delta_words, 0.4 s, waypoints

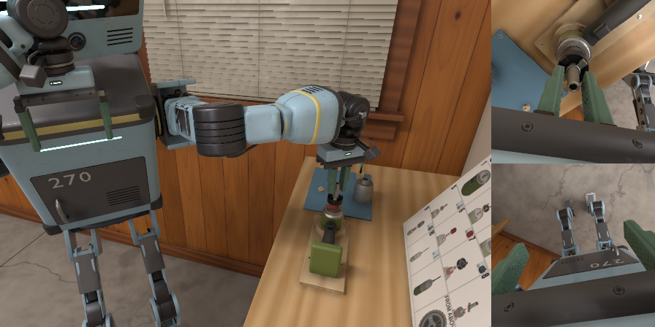R -317 245 550, 0 100 0, -92 0 -40, 110. L 227 460 706, 0 100 0, -95 0 -32, 22. Base. Camera 615, -1 48 88, 100 1 0

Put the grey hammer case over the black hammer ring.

R right 0 L up 15 tipaway 0 B500500500
